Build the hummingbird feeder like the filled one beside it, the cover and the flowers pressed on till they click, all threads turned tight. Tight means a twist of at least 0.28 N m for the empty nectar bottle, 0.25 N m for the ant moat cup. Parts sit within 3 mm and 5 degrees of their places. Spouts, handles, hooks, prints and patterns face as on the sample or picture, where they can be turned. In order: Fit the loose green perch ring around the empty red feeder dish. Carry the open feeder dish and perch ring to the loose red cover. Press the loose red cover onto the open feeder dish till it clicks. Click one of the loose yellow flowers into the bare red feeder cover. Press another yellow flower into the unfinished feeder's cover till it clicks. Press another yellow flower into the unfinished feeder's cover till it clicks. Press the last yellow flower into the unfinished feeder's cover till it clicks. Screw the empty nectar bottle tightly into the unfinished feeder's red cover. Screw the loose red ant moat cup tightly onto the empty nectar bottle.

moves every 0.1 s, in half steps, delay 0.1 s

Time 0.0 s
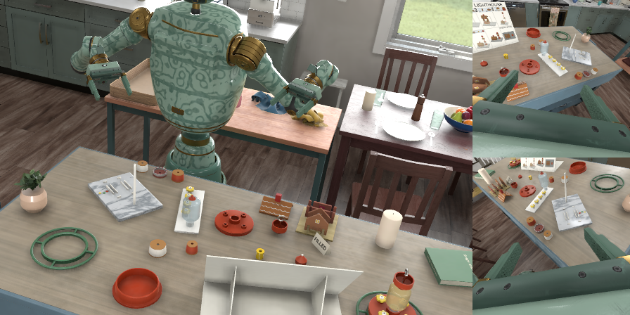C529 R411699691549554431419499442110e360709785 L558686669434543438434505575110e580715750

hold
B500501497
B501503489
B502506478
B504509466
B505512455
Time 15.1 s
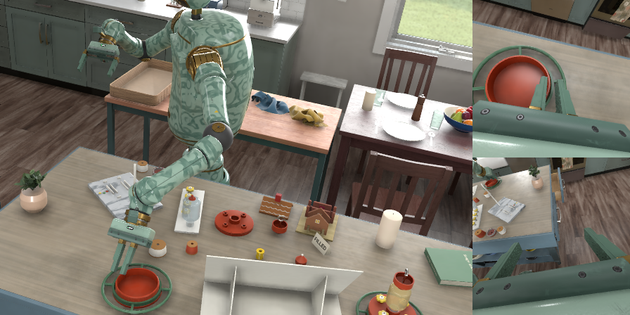C529 R383699740482554417402499520110e416709841 L446747519478571433405500531016e504687608

L500522500
L500512500
L500504500
hold
L501500502500500500484
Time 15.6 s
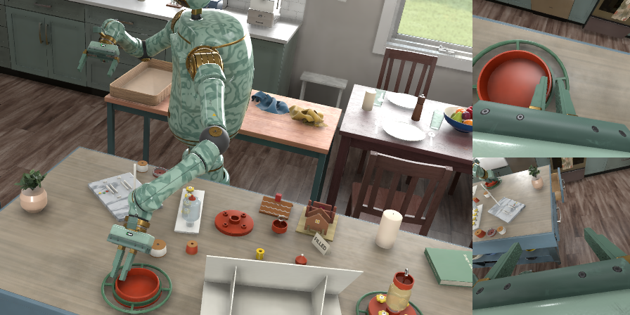C529 R383699740482554417402499520110e416709841 L445751519478570433405500531016e501691609

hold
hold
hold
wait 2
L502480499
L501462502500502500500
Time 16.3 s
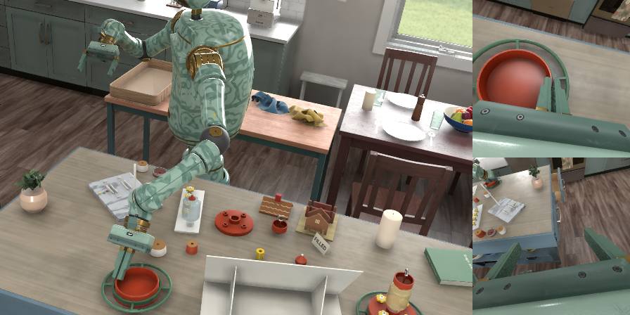C529 R383699740482554417402499520110e416709841 L445751519478571433405500531004e502691610

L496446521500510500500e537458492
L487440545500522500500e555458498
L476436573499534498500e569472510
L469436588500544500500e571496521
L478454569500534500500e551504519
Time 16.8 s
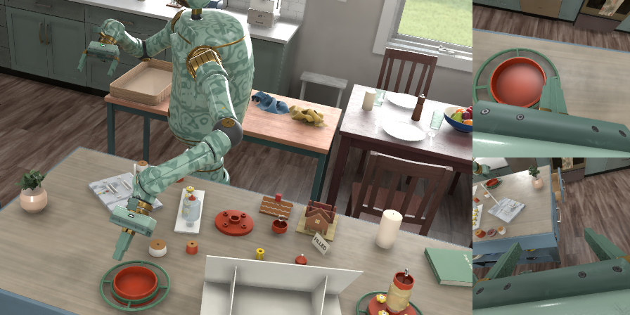C529 R383699740482554417402499520110e416709841 L442738528469571437411500545000e512683609

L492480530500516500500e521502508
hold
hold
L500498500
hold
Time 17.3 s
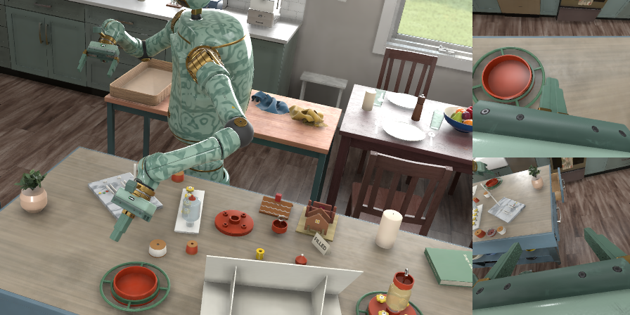C529 R383699739482554417402499520110e416709841 L439733536459571442418500558000e519683612

L501504495500496500516
L505512485500492500500
L509522472500486500500
L512532461500478500500
L512538453500474500500
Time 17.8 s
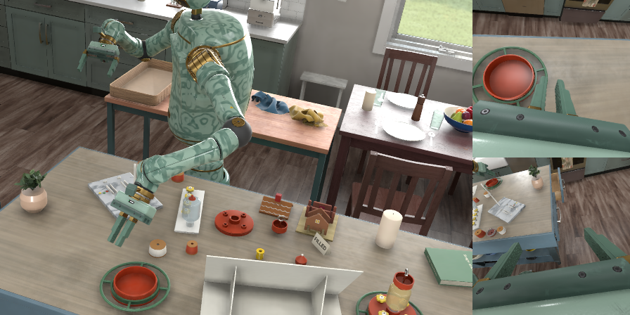C529 R383699740482554417402499520110e416709841 L440735533463571440415500553016e517683611

L512538453500474500500
L512530461500476500500
L509520472500482500500
L507512484500490500500
hold
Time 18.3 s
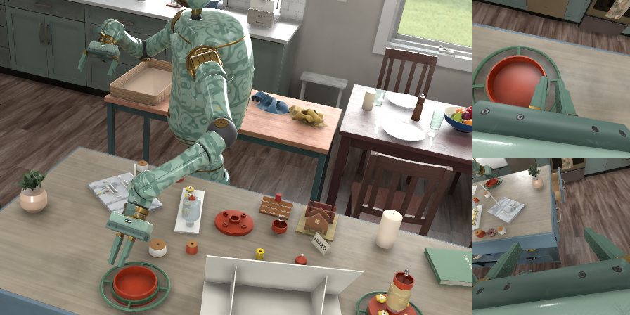C529 R383699740482554417402499520110e416709841 L443744522476571434406500534016e506684608

hold
hold
L501514497
L501528495
L501534497
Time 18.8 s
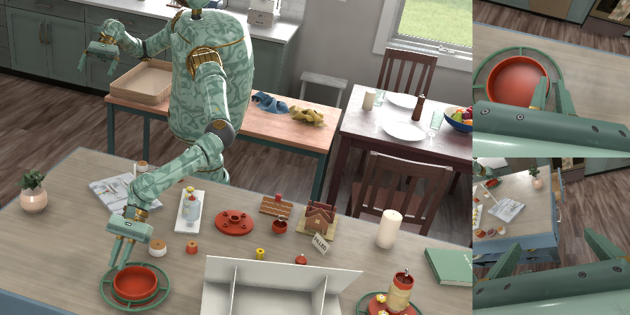C529 R383699740482554417402499520110e416709841 L444745521477571433406500533016e504685608

L500526500
L500514500
hold
hold
L500498500500500500484
